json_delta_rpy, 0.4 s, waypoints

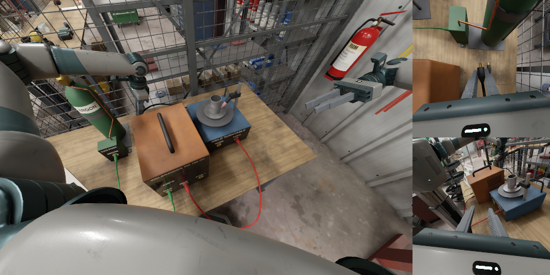R 612 -286 339, -41 81 -42, 88 23 -41, 41. L 552 492 180, -13 30 -94, 66 74 14, 20. Base. Head 14 55. Camera 127 18 708, 55 14 -82, 24 -97 0

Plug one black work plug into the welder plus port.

{"right": {"position": {"x": 7.8, "y": 4.6, "z": 21.2}, "rotation": {"roll": -0.1, "pitch": 0.5, "yaw": -0.5}}, "left": {"position": {"x": -37.6, "y": 3.1, "z": 59.7}, "rotation": {"roll": -8.3, "pitch": -14.6, "yaw": -1.6}, "grip": 0.00}, "base": {"forward": -0.1, "left": 0.1, "turn_left": 0.0}}
